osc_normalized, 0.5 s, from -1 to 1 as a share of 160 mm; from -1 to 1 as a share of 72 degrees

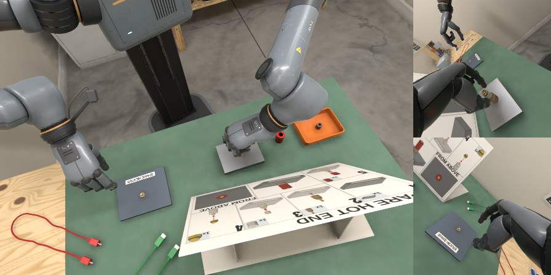R 482 -305 144, 5 -1 -100, 100 -8 5, 24, tips 17 18 123, 26 74 125, 6 44 75, -13 41 67. L 565 21 86, -3 -4 -100, 30 95 -4, 14, tips 17 -25 123, 25 -67 125, 6 -43 70, -13 -42 61. Base. Camera 782 -133 653, -45 14 -88, 50 86 -11

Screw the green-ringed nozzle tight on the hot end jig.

[0.000, 0.000, 0.000, 0.000, 0.000, 0.000, 0.49, 0.000, 0.000, 0.000, 0.000, 0.000, 0.000, 0.000, 0.000, 0.000, 0.000, 0.000, 0.000, 0.000, 0.020, -0.003, 0.007, -0.004, 0.598, 0.76, -0.002, -0.007, 0.000, -0.002, 0.008, 0.001, 0.000, -0.001, 0.017, 0.001, 0.004, 0.021, 0.000, 0.000, 0.000]
